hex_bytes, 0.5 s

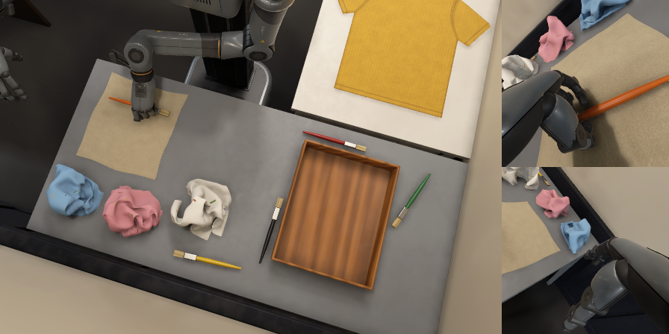R -649 964 456, 0 100 0, 13 0 -99, 96, tips 17 -13 122, 29 106 123, 6 107 125, -18 107 121. L -347 1163 437, 0 100 0, 9 0 100, 13, tips 17 -26 107, 26 -66 109, 6 -44 74, -13 -40 66. Base. Camera 1165, 0 98 20, 100 0 0

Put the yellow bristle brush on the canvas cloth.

8008008008008008000008008008008008008008008008008008008007FC7FF6EF800800800DD9800800800800800800800800800800800800800800800
